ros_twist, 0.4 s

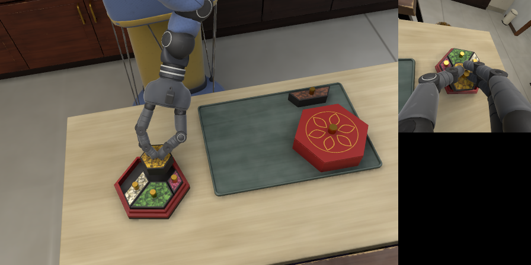R 720 -117 916, 61 -40 -68, -30 -91 27, 1, tips 0 -12 176, 15 5 176, -15 17 179. Camera 1248 -73 1693, -58 7 -81, 22 97 -7

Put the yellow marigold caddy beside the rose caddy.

twist: {linear: {x: 0.003, y: -0.006, z: -0.021}, angular: {x: 0.00, y: 0.00, z: -0.03}}
gripper: {position: 0.000}
thumb: {thumb_x: 0.000, thumb_y: 0.000, thumb_z: 0.000}
index: {index_x: 0.000, index_y: 0.000, index_z: 0.000}
middle: {middle_x: 0.000, middle_y: 0.000, middle_z: 0.000}
